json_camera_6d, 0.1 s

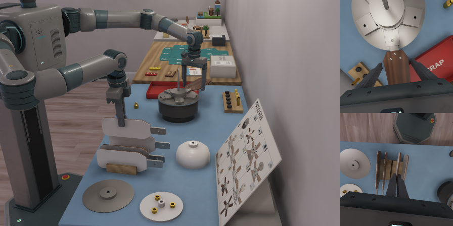R -186 37 1328, 3 86 51, 20 -50 84, 5. L 129 -143 1838, 1 91 42, -84 -22 50, 104. Base. Camera 771, -1 -90 -43
{"right": {"position": [-0.186, 0.037, 1.328], "rotation": [-0.979, -0.074, 0.191, 0.202, -0.503, 0.840], "gripper": 0.005}, "left": {"position": [0.129, -0.143, 1.838], "rotation": [-0.549, 0.361, -0.753, -0.835, -0.224, 0.502], "gripper": 0.104}, "base": [0.000, 0.000, 0.000]}

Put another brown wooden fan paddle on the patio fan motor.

{"right": {"position": [-0.187, -0.008, 1.373], "rotation": [-0.973, -0.089, 0.213, 0.202, -0.775, 0.598], "gripper": 0.000}, "left": {"position": [0.122, -0.178, 1.814], "rotation": [-0.578, 0.352, -0.736, -0.816, -0.237, 0.527], "gripper": 0.104}, "base": [0.000, 0.000, 0.000]}
